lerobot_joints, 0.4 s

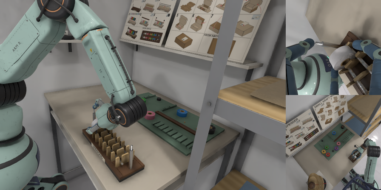R joints 52 29 112 36 89 14, 249 -153 84, -1 84 -54, -1 -54 -84, 83, tips 0 -51 147, 41 27 146, -40 27 146. Torso joints 163. Base. Camera -11 -727 450, 60 71 -37, 78 -62 8
{"j1.pos": 52.4, "j2.pos": 28.8, "j3.pos": 112.1, "j4.pos": 36.4, "j5.pos": 88.6, "j6.pos": 13.6, "grip.pos": 59, "thumb_x.pos": 0.0, "thumb_y.pos": -50.5, "thumb_z.pos": 146.6, "index_x.pos": 41.2, "index_y.pos": 27.4, "index_z.pos": 146.4, "middle_x.pos": -40.5, "middle_y.pos": 27.3, "middle_z.pos": 145.7, "t1.pos": 162.9, "forward.pos": 0.0, "left.pos": 0.0, "turn_left.pos": 0.0}

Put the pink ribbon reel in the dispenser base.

{"j1.pos": 52.6, "j2.pos": 27.5, "j3.pos": 112.1, "j4.pos": 36.2, "j5.pos": 89.7, "j6.pos": 14.3, "grip.pos": 60, "thumb_x.pos": 0.0, "thumb_y.pos": -50.8, "thumb_z.pos": 146.6, "index_x.pos": 43.9, "index_y.pos": 26.0, "index_z.pos": 146.8, "middle_x.pos": -43.9, "middle_y.pos": 26.0, "middle_z.pos": 146.6, "t1.pos": 162.9, "forward.pos": 0.0, "left.pos": 0.0, "turn_left.pos": 0.0}
